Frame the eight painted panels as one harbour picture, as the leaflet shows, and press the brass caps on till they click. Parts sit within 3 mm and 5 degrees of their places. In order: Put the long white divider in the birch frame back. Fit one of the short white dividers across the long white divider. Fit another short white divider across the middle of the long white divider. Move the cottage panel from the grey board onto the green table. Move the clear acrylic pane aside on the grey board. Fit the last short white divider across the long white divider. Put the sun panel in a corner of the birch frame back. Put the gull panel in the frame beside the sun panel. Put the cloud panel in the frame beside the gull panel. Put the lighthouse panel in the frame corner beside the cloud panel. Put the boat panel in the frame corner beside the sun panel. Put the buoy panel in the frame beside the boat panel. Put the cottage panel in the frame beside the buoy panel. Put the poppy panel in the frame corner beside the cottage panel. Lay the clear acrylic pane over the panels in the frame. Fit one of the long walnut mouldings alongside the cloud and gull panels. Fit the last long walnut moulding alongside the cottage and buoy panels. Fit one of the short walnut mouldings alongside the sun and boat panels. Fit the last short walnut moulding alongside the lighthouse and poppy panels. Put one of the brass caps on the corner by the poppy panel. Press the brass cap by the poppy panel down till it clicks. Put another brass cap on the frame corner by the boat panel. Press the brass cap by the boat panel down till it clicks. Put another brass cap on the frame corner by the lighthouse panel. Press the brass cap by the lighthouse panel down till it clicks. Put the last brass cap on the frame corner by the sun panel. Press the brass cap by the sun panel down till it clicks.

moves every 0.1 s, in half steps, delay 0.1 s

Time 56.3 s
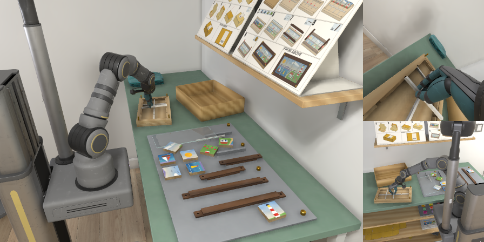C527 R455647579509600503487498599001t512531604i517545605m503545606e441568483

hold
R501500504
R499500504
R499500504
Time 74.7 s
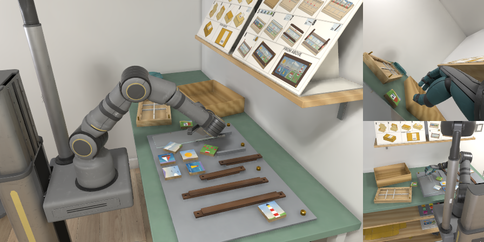C527 R510630510484569570483428567020t513523605i518555606m503556605e464570444

hold
hold
hold
B495494500
B486484500
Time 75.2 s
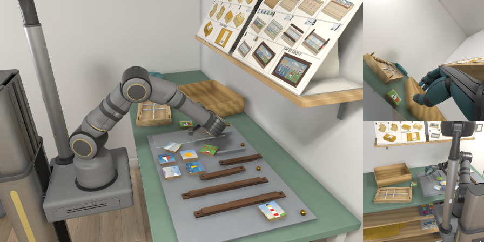C527 R510630510483570570482428567020t513523605i518555606m503556605e465571444

B476471500
B470463500
B469462500
B474469500
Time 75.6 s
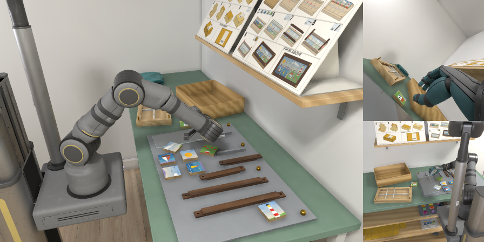C527 R505630499483570570482428567020t513523605i518555606m503556605e459571432

B484481500
hold
hold
hold
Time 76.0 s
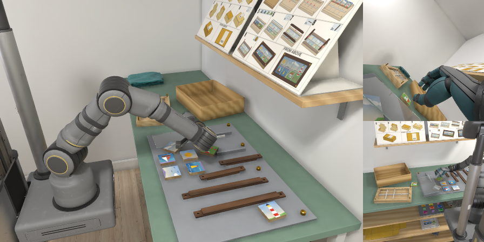C527 R499630488484569570482428567020t513523605i518555606m503556605e454571422

hold
hold
hold
hold
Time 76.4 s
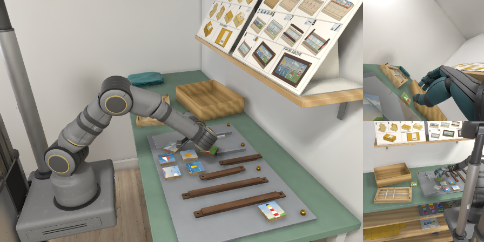C527 R500630489484570570482428567020t513523605i518555606m503556605e454571422

R500510500
R500524500
R500542500502500500500
R500556500
R500566502504500501500
